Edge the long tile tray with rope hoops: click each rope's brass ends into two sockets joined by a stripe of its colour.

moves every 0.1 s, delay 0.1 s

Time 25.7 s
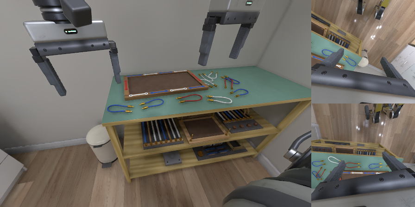C537 R541523331500600500412500453110e598489294 L461532313500600500412500453110e414490260 E472538

hold
R500497500 L500497500
R500490500e500490500 L500490500e500491500
R500482500e500482500 L500482500e500482500
R500477500e500478500 L500478500e500478500
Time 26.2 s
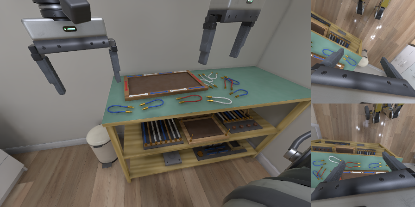C537 R541522331500600500412500453110e598490293 L461531313500600500411500453110e414491259 E472538

R500478500e500479500 L500479500e500479500
R500483500e501481500 L500483500e499480500
R500492500e501489500 L500491500e499488500
hold
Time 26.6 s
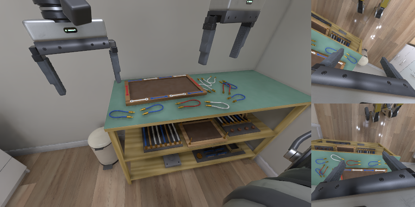C537 R541523331500600500412500453110e598490294 L461532313500600500412500453110e414490260 E472538

hold
hold
hold
hold
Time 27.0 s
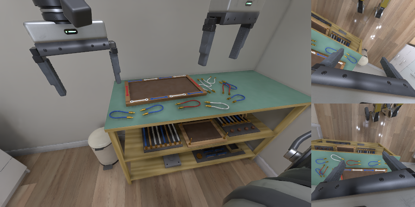C537 R541523331500600500412500453110e598489294 L461532313500600500412500453110e414490260 E472538

E512501
E537502
E571504
E604505
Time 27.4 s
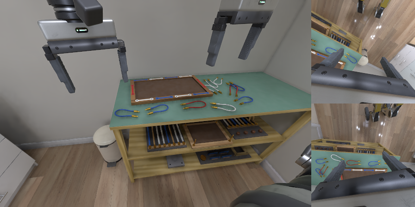C538 R553522325500600500406500465110e605489281 L471532317500600500406500465110e418490270 E480538

E629507
E643508
E643508
E631507
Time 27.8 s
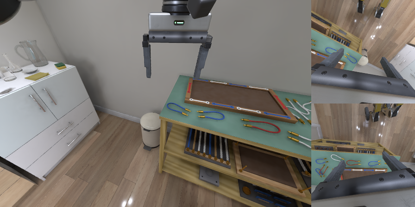C540 R596522280500600500402500522110e615489215 L523531318500600500402500522110e453489308 E513540

E607505
E573504
hold
hold
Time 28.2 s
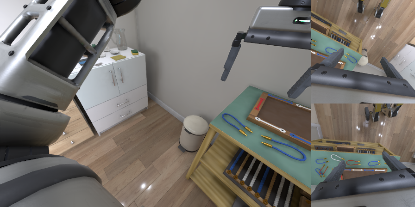C541 R608521241500600500417500556110e601488173 L554531303500600500417500556110e485489319 E534541

hold
hold
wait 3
R499501501
R498507504500503499500
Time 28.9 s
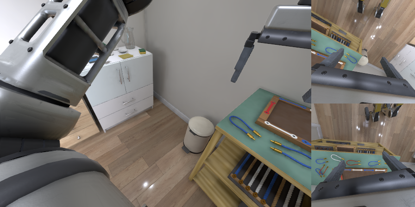C541 R608522239500600500418500558110e600488171 L555531302500600500418500558110e486489319 E535541

R496518508500508498500e497494503
R494530512499513498500e494490504
R491541513500516498500e493487506
R488549510500519498500e492486506
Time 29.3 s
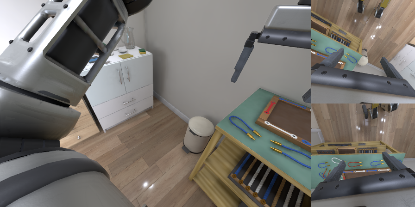C541 R605534244503600499430503571110e598484173 L555531302500600500418500558110e486489319 E535541

R485551505501521499500e491486506
R483550499501522501500e490487506
R483544494502520502500e490488505
R485534492502517502500e492490503
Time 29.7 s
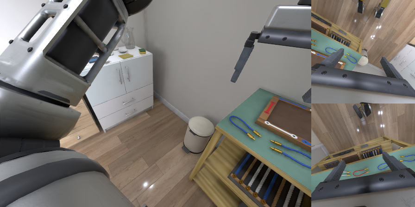C541 R599553244503600498452503588110e595480175 L555531302500600500418500558110e486489319 E535541

R488523493501512502500e495494502
R493512497501506502500e497497501
R498504499e499499500
R500500500500500500500
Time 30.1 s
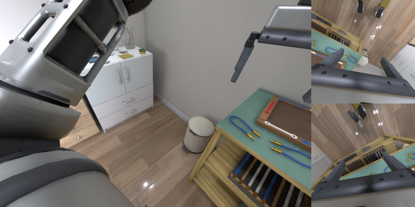C541 R595562242500600500466500594110e592477176 L555531302500600500418500558110e486489319 E535541

hold
hold
B500500497
B500500486
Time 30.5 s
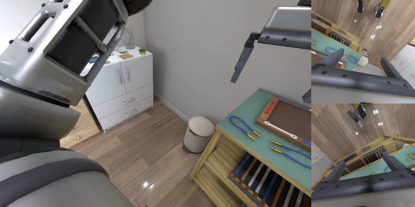C541 R595562242500600500465500594110e592476176 L555531302500600500418500558110e486489319 E535541

B500500469
R501500499 L501500499 B500500453
B500500441
R500500499 B500500435
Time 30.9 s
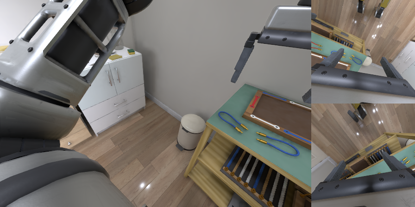C541 R595562242500600500465500594110e592477176 L555531302500600500418500558110e487489319 E535541

B500500436
B500500443
L500500500 B500500455
B500500471
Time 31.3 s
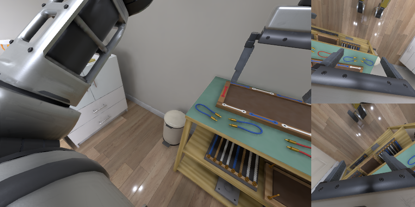C541 R595562242500600500465500594110e592477176 L555531302500600500418500558110e486489320 E535541

B501500488
R500499501 L499500501 B508500499
B520500502
R501501502 B534500500
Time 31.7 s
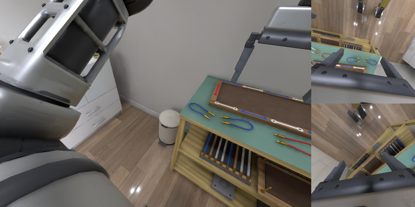C541 R595561242500600500465500594110e593477177 L555531302500600501418500558110e487489320 E536541

B545500499
B554500499
B560500499
B563500499
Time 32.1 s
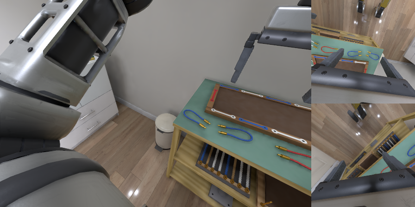C541 R595561242500600500465500594110e593477176 L555531302500600500418500558110e487489320 E535541

B563500499
B559500499
B552500499
B543500499
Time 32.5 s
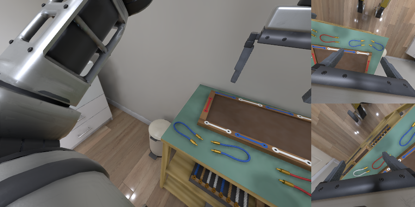C541 R595562242500600500465500594110e592477176 L555531302500600500418500558110e486489319 E535541

B532500500
L499499499 B519500500
B507500499
B500500493
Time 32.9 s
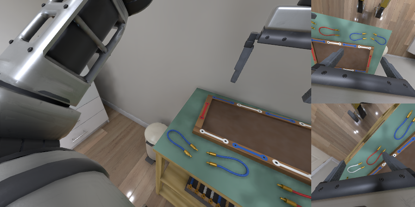C541 R595562242500600500465500594110e592477176 L555531302500600500418500558110e486489319 E535541

B499500483
B500500471
B500500461
R500500499 L501500499 B500500451
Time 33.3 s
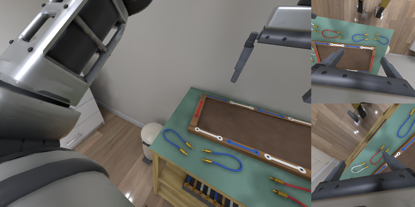C541 R595562242500600500465500594110e592477176 L555531302500600500418500558110e486489319 E535541

B500500443
B501500436
B501500430
B500500425
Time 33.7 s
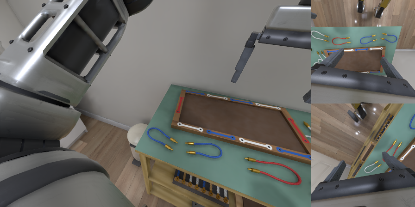C541 R595562242500600500465500594110e592477176 L555531302500600500418500558110e487489319 E535541

B500500422
R500500499 L500500499 B500500420
B500500421
B500500423
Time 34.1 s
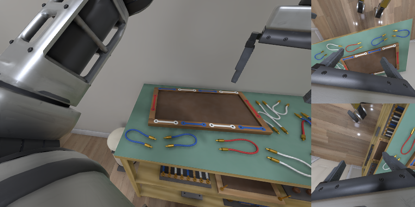C541 R595562241500600500465500594110e592477176 L555531302500600500418500558110e487489319 E535541

B500500426
B500500431
B500500437
B500500444
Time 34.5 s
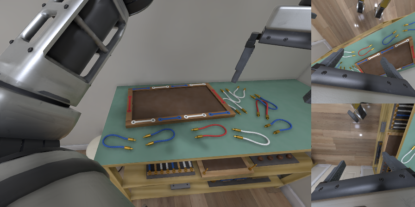C541 R595562241500600500465500594110e592477176 L555531302500600500418500558110e487489319 E535541

B500500453
B500500463
R500500501 L499500501 B500500474
B500500484
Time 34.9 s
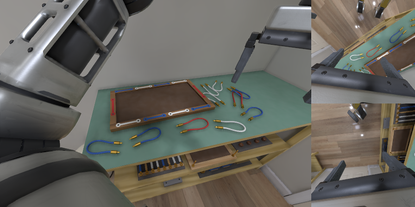C541 R595562242500600500465500594110e592477176 L555531302500600500418500558110e487489319 E535541

L499500501
R500499501
hold
hold
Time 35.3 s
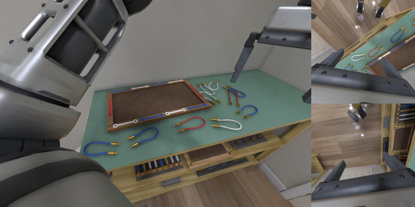C541 R595561242500600500465500594110e592477176 L555531302500600500418500558110e486489319 E535541

hold
L497504504500498500460
L493509509500496500460
L487517516500493500460
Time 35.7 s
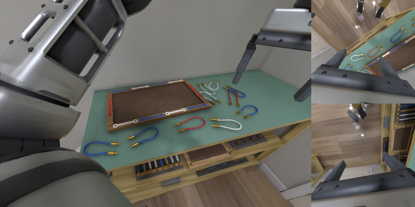C541 R595561242500600500465500594110e592477176 L554533304500600500417500556070e485490321 E535541

L481523522500490500480
L476529528500487500500
L474532532500485500500
L474533533500484500500
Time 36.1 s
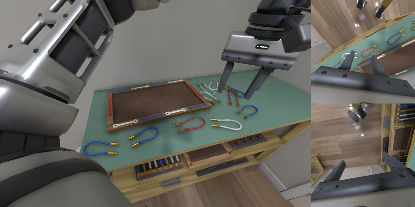C541 R595561242500600500465500594110e592477176 L544545315500600500408500539050e474495329 E535541

L473533532500485500500e470513513
L473533532500485500500
L473533533500485500500
L473533533500485500500
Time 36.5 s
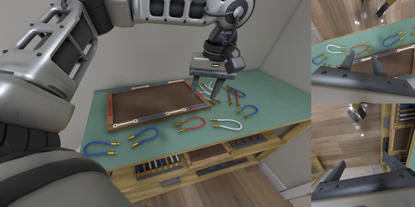C541 R595561242500600500465500594110e592477176 L533559329500600500402500517050e461502334 E535541

L473533532500485500500
L473533532500485500500
L473534533500485501500e479515504
L473534533500485501500e480512502
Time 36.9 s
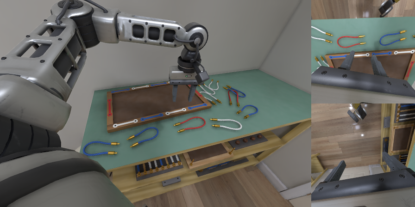C541 R595561242500600500465500594110e592477176 L521574343500600500400500495050e450510337 E535541

L474532532500485500500e482515502
L476530529500486500500e483515501
L479525525501488500500
L486518518501492500500
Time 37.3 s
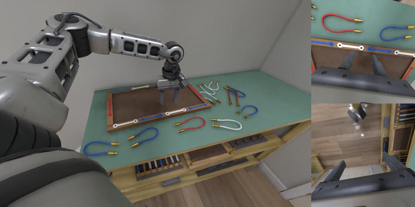C541 R595561242500600500465500594110e592477176 L510587356500600500403500474050e443515337 E535541

L492511511500495500500
L496505505
hold
hold
